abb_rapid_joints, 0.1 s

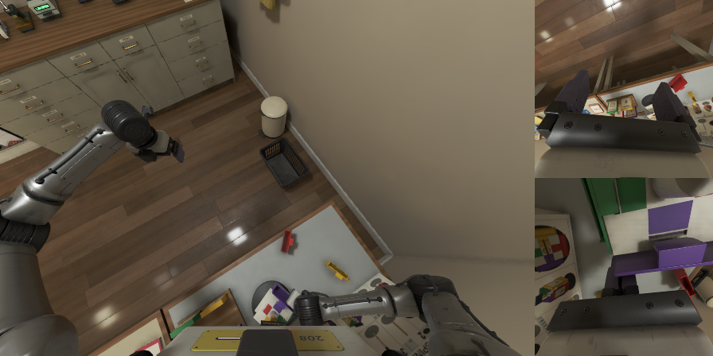R joints 11 37 -102 118 9 -73 -44, 27 -110 144, -11 9 -99, 63 78 0, 2. L joints 52 55 -56 106 70 -97 43, 493 325 442, 0 0 -100, 0 -100 0, 94. Torso joints 672. Base. Camera 215 0 984, 35 0 -94, 0 -100 0
T_ROB_R: MoveAbsJ [10.8,37.1,-101.9,117.5,9.4,-73.5,-43.7], vmax, fine, tool0;
T_ROB_R: g_MoveTo 1.9;
T_ROB_L: MoveAbsJ [51.8,54.8,-55.8,105.6,70.2,-96.9,43.2], vmax, fine, tool0;
T_ROB_L: g_MoveTo 94.0;
Set_torso [671.6];
Set_base [0.0,0.0,0.0];

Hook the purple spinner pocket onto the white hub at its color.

T_ROB_R: MoveAbsJ [9.9,36.1,-102.2,116.7,7.0,-74.9,-42.8], vmax, fine, tool0;
T_ROB_R: g_MoveTo 0.0;
Set_base [-0.1,0.2,0.0];
